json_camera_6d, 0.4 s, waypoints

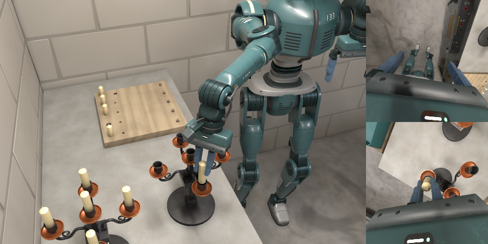R 51 120 865, -11 88 46, -89 -29 34, 19. L 486 -136 984, 2 78 63, -99 8 -7, 110. Base. Camera 1780, -2 -78 -63
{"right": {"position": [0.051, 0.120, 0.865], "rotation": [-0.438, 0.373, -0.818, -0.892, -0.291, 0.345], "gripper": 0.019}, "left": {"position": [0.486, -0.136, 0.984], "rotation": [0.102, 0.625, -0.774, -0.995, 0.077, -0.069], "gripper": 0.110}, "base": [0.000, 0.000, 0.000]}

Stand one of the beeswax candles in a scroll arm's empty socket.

{"right": {"position": [0.051, 0.127, 0.871], "rotation": [-0.438, 0.373, -0.818, -0.892, -0.291, 0.345], "gripper": 0.000}, "left": {"position": [0.486, -0.136, 0.984], "rotation": [0.102, 0.626, -0.774, -0.995, 0.077, -0.068], "gripper": 0.110}, "base": [0.000, 0.000, 0.000]}
